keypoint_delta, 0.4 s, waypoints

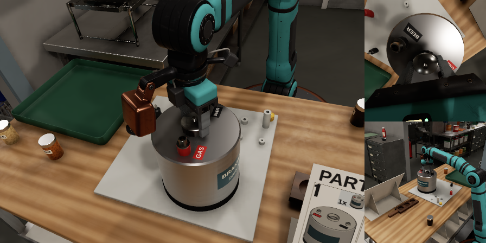R -21 431 435, 0 100 0, 55 0 -83, 59. Base. Camera 652, -8 70 71, 99 11 0

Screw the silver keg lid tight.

R499500500573499498429499503 B500500500
